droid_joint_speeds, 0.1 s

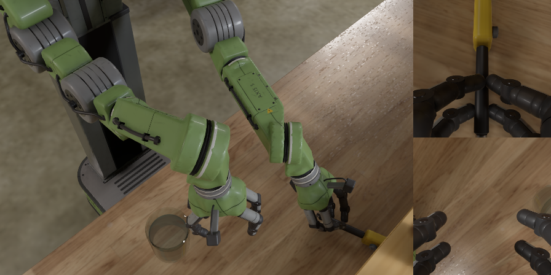R joints -1 28 47 45 132 143 -97, 653 -153 168, 14 14 -98, -70 -69 -19, 71, tips 19 -43 146, 18 43 147, -18 43 147, -18 -43 147. L joints -18 39 23 25 -7 -68 154, 777 70 33, 58 20 -79, 33 -94 1, 0, tips 18 10 143, 18 -5 142, -18 -13 146, -18 13 146. Torso joints 783. Camera 839 -380 859, -42 39 -82, 68 73 0

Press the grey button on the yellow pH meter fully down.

[0.00, 0.00, 0.00, 0.00, 0.00, 0.00, 0.00, 0.44, 0.000, 0.000, 0.000, 0.000, 0.000, 0.000, 0.000, 0.000, 0.000, 0.000, 0.000, 0.000, 0.00, 0.00, 0.00, 0.00, 0.00, 0.00, 0.00, 0.95, 0.000, -0.056, -0.024, 0.000, 0.076, -0.041, 0.000, 0.070, -0.038, 0.000, -0.071, -0.038, 0.000]
